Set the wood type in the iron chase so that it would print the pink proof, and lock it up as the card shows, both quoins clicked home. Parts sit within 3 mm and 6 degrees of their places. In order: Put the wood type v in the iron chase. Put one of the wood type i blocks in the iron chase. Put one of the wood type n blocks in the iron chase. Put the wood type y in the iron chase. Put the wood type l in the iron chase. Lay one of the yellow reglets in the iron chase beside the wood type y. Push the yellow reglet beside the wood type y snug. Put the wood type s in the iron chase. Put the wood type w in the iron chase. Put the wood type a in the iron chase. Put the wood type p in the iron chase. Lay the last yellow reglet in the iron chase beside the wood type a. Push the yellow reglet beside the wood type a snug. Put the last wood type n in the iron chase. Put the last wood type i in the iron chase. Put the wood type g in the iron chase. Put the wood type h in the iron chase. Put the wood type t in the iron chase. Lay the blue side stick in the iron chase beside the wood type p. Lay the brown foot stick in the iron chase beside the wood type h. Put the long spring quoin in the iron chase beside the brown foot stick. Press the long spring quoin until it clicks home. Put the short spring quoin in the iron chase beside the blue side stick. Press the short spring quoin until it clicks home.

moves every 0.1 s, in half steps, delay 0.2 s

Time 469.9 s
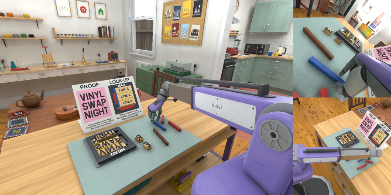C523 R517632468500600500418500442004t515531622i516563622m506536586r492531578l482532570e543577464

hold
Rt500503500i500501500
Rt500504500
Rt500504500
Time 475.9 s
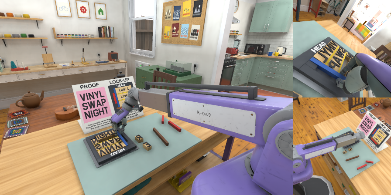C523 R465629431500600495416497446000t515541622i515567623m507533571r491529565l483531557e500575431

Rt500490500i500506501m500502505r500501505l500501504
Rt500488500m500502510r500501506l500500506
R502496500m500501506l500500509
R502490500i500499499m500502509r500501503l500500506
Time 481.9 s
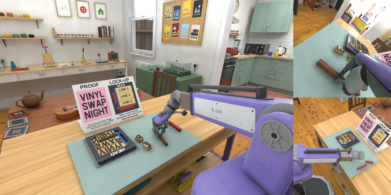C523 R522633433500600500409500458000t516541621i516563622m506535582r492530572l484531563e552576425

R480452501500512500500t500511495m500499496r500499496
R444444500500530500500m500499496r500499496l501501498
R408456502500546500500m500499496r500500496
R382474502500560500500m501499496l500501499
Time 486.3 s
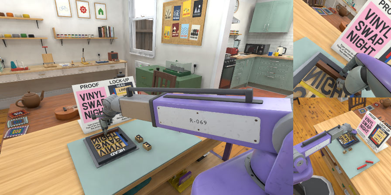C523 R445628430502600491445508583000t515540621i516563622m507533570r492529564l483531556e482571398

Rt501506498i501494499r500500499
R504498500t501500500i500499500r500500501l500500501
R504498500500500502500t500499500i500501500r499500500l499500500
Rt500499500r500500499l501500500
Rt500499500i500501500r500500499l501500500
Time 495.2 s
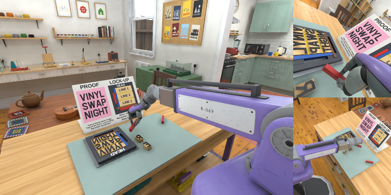C523 R482622443501600499408501538000t515540621i516565623m507532570r492529564l483531556e524567417

R372500468502552502500
R384506471502548502500
R403508476502540502500
R431510484502530502500
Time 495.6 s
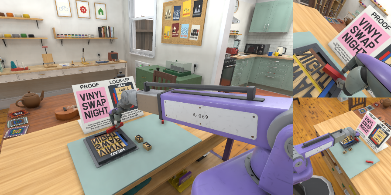C523 R456622437501600499428501569000t515540621i516565623m507532570r492529564l483531556e499567404

R457506489502518500500
R480502495502508500500
hold
R502498498
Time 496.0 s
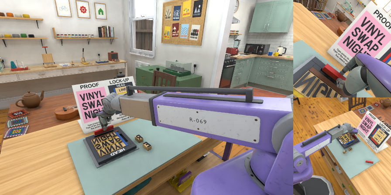C523 R443625434501600500442501582000t515540621i516565623m507532570r492529564l483531556e482569398

hold
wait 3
R504496500
hold
hold
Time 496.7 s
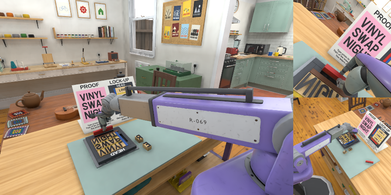C523 R443625434500600500443500582000t515540621i516565623m507532570r492529564l483531556e481569397

hold
R510502497503500510500
R516508493507498518500
R514510493
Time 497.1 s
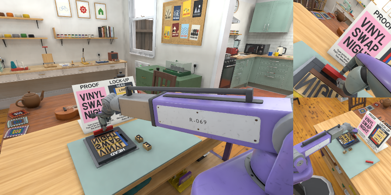C523 R443625434500600500443500582000t515540621i516565623m507532570r492529564l483531556e481569397

R506508496
R504506498500500502500
R506502496500500500500
R504500496504500496500
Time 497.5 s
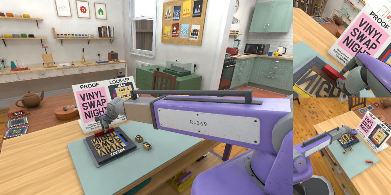C523 R444627433492600503442493581000t515540621i516565623m507532570r492529564l483531556e486573395

R498502498507500490500
R494502498
R494502496
R498502498496500506500
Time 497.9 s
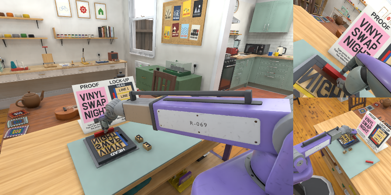C523 R444627432496600506442493581000t515541620i516566623m507532570r492529564l483531556e485573394

R502502500493500510500
R504500500495500508500t504511496
R504500500498500504500
hold
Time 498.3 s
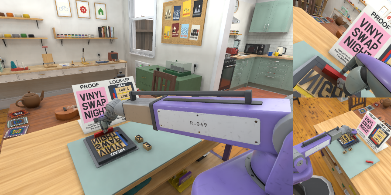C523 R444628432492600504442493581000t514541620i516566623m507532570r492529564l483531556e485574394

hold
hold
R502502500t502506498i501494499r500500499
R504502500500500502500t499500500i500501500r500500501l501500500
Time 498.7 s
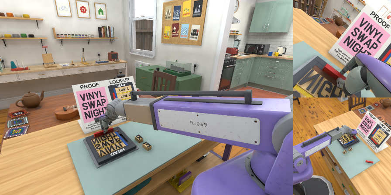C523 R444628432492600503442493581000t515541620i516566623m507532570r492529564l483531556e486574395

Rt499500500r499500500l499500500
R504498500t499500500r500500499l499500500
R502498500t500499500i500501500r500500499l500500501
Rt500499499l501500500
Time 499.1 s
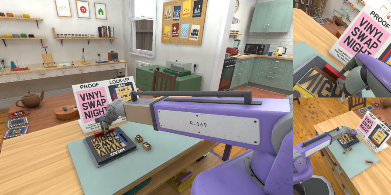C523 R444628432491600503442492581000t515540621i516568623m507532570r492529565l483531556e487574395

Rt500496499i500504500
Ri500503500
R502494500t500493501m500500503r500500503l500499504
R502488498498500498500t500490501m500502511r500501507l500499507
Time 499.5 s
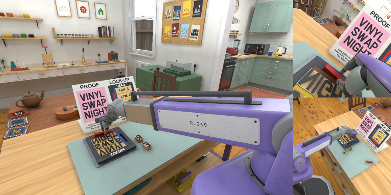C523 R444628432491600503442492581000t515537620i516570623m507532570r492529564l483531556e487574395

R502486498491500491500t500491501i499500500m500502508r500501505l500500506
R502486496483500485500t500494501i499499500m500501505r499500503l500501509
R504488496475500478500t500497501m499501503r499501503
R504490494470500472500r499501503
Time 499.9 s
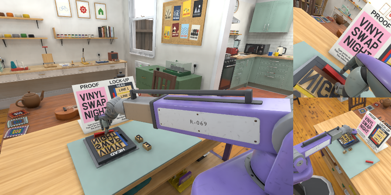C523 R444626432495600499442498581010t515528621i515572623m507534578r492530570l483531562e486572395

R504490494470500472500i500499500m500501503r500501503l500502504
R504492494473500476500m500501503r500501503l500501502
R504492496479500481500m500501503l500501502
R504494496487500487500m500501503r500500502l500501502
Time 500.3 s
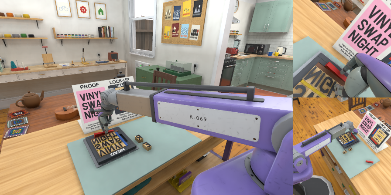C523 R445625430512597480444524580012t515526622i515570623m507534581r491531576l482532568e478566403

Rm500501503
Rm500501503
hold
hold
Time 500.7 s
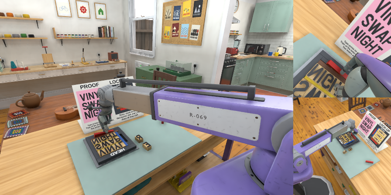C523 R446624429519594472446534577012t515526622i515570623m507536586r491531578l482533570e473564407

R488492495
R475486486
R458482473
R450486463
R448494463
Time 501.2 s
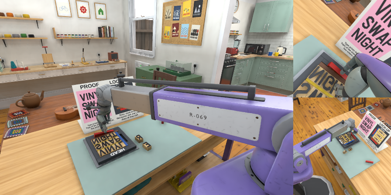C523 R443623428519594472446534577012t515526622i515570623m507536587r491531578l482533570e471563407

R458502467
R473512480
R489518489
R500518498
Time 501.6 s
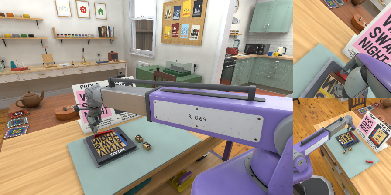C523 R433622421520594472446534577012t515526622i515570623m507536587r491531578l482533570e462562401

R506514502
R510506505
R512500505
R510498505
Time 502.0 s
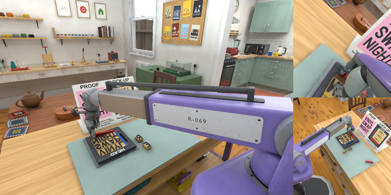C523 R432626420520594472446534577012t515526622i515570623m507536587r491531578l482533570e461565400

R508500505
R506502502
R504504500
hold
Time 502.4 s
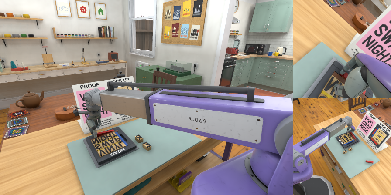C523 R433626421519594472446534577012t515526622i515570623m507536587r491531578l482533570e462566401

hold
Ri499501500
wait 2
R500496498
R498494496i499501500
R498484496
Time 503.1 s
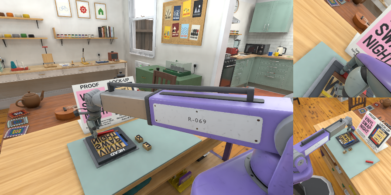C523 R433627421519594472446534577012t515526622i515570623m507536587r491531578l482533570e462566401

R502476498
R513474509
R529482520
R548492531
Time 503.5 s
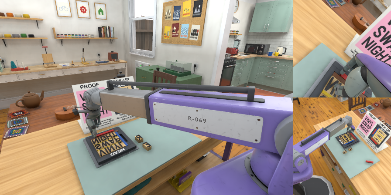C523 R433624421519594472446534577013t515526622i515570623m507536587r491531578l482533570e462564401

R558500536
R554506532
R541508521
R521504509
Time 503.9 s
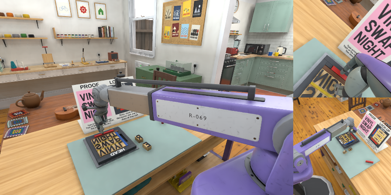C523 R442623427519594472446534577013t515526622i515570623m507536587r491531578l482533570e469563405

hold
hold
hold
R502506500
R504512500
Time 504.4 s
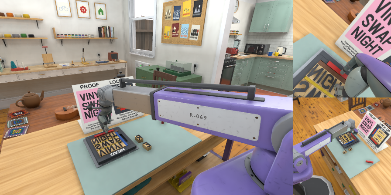C523 R446624429519594472446534577013t515526622i515570623m507536587r491531578l482533570e473564407

R504514500
R502512500
R502510500
R502514498i500501500
